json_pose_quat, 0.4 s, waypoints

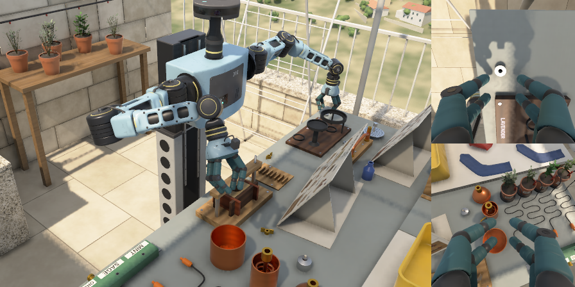R 437 -393 312, 51 -21 -83, -31 -95 5, 21, tips 18 -18 131, 19 18 131, -19 18 131, -19 -18 131. L 215 722 51, 0 -1 -100, 100 0 0, 43, tips 18 30 131, 19 -30 131, -19 -30 131, -19 30 131. Base. Camera 961 -1130 1008, -52 67 -53, 78 63 3
{"right": {"position": [0.437, -0.393, 0.312], "rotation": [0.068, 0.947, -0.141, 0.281], "gripper": 0.021, "thumb": [0.018, -0.018, 0.131], "index": [0.019, 0.018, 0.131], "middle": [-0.019, 0.018, 0.131], "ring": [-0.019, -0.018, 0.131]}, "left": {"position": [0.215, 0.722, 0.051], "rotation": [0.005, 0.708, 0.706, -0.004], "gripper": 0.043, "thumb": [0.018, 0.030, 0.131], "index": [0.019, -0.030, 0.131], "middle": [-0.019, -0.030, 0.131], "ring": [-0.019, 0.030, 0.131]}, "base": [0.000, 0.000, 0.000]}

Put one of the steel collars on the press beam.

{"right": {"position": [0.436, -0.394, 0.312], "thumb": [0.018, -0.019, 0.132], "index": [0.019, 0.019, 0.131], "middle": [-0.019, 0.019, 0.131], "ring": [-0.019, -0.019, 0.131]}, "left": {"position": [0.213, 0.723, 0.046], "rotation": [0.001, 0.708, 0.706, -0.001], "gripper": 0.044, "ring": [-0.019, 0.031, 0.131]}}
